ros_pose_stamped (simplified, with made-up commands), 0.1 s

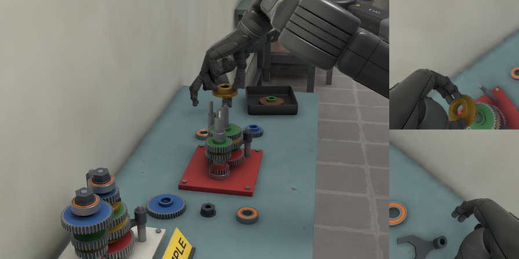R 606 -265 882, 0 0 -100, 100 0 0, 84, tips 15 -3 124, 24 96 125, 7 96 125, -10 40 66, -22 39 59. L 522 3 1035, 0 0 -100, -100 -1 0, 30, tips 13 -24 124, 24 -69 126, 6 -68 125, -10 -43 56, -22 -42 51. Base. Camera 326 1105 1435, 22 -88 -42, -97 -23 -2
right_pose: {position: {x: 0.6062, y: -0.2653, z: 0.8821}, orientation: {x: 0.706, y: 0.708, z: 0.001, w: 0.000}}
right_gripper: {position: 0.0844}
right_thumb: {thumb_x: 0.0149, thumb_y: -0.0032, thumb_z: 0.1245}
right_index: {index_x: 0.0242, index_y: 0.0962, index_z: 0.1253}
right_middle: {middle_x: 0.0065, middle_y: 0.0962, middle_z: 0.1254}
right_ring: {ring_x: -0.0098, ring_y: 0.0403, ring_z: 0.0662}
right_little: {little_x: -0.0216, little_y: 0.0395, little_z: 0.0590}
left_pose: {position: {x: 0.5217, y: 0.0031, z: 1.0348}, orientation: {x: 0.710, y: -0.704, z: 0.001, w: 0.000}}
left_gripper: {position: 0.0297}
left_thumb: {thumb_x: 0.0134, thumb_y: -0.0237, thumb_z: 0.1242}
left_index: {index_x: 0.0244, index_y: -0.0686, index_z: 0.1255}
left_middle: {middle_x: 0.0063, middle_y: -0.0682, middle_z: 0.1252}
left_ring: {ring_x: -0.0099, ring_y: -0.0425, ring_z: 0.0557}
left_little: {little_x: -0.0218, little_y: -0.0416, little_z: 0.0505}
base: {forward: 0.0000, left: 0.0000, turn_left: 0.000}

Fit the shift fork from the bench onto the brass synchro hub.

right_pose: {position: {x: 0.6059, y: -0.2659, z: 0.8677}, orientation: {x: 0.697, y: 0.717, z: 0.001, w: 0.000}}
right_gripper: {position: 0.0735}
right_thumb: {thumb_x: 0.0149, thumb_y: 0.0048, thumb_z: 0.1245}
right_index: {index_x: 0.0232, index_y: 0.0872, index_z: 0.1253}
right_middle: {middle_x: 0.0065, middle_y: 0.0882, middle_z: 0.1254}
right_ring: {ring_x: -0.0098, ring_y: 0.0398, ring_z: 0.0659}
right_little: {little_x: -0.0214, little_y: 0.0395, little_z: 0.0584}
left_pose: {position: {x: 0.5213, y: 0.0051, z: 1.0273}, orientation: {x: 0.710, y: -0.704, z: 0.001, w: 0.000}}
left_gripper: {position: 0.0148}
left_thumb: {thumb_x: 0.0158, thumb_y: -0.0465, thumb_z: 0.1174}
left_index: {index_x: 0.0224, index_y: -0.0567, index_z: 0.1224}
left_middle: {middle_x: 0.0064, middle_y: -0.0573, middle_z: 0.1213}
left_ring: {ring_x: -0.0101, ring_y: -0.0428, ring_z: 0.0556}
left_little: {little_x: -0.0214, little_y: -0.0416, little_z: 0.0504}
base: {forward: -0.0001, left: 0.0001, turn_left: 0.000}
